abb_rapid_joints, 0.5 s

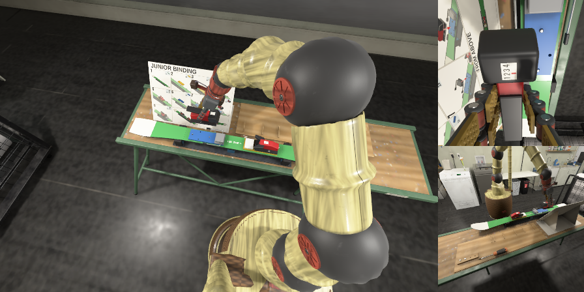R joints -27 11 29 94 33 34 95, 548 354 180, 9 38 -92, -99 8 -7, 28. Torso joints 261. Base. Camera 42 204 874, 45 6 -89, 14 -99 0
MoveAbsJ [-26.6,11.1,29.0,94.2,32.5,34.2,94.9], vmax, fine, tool0;
g_MoveTo 28.4;
Set_torso [260.6];
Set_base [0.0,0.0,0.0];

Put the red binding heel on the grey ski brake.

MoveAbsJ [-25.3,14.6,31.3,91.8,39.8,36.3,87.5], vmax, fine, tool0;
g_MoveTo 0.0;
Set_base [-0.1,0.2,0.0];
